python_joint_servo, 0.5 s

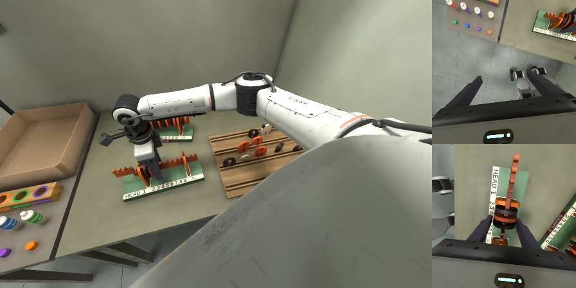R joints 76 19 -88 78 -103 85 -11, 511 -77 84, 0 0 -100, 94 -34 1, 66. L joints 116 64 -89 118 -68 106 -123, 360 280 343, 0 0 -100, 0 -100 0, 128. Torso joints 371. Base. Head -38 49. Camera 131 -48 586, 51 -40 -76, -61 -79 0
right.servo_j([1.325, 0.329, -1.531, 1.358, -1.796, 1.484, -0.187])
right.gripper.move(0.066)
left.servo_j([2.022, 1.116, -1.550, 2.057, -1.186, 1.846, -2.143])
left.gripper.move(0.128)
torso.move(0.371)
base.move(0.000, 0.000, 0.000)
head.move(-0.661, 0.861)

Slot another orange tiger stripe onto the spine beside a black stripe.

right.servo_j([1.382, 0.342, -1.499, 1.396, -1.753, 1.548, -0.172])
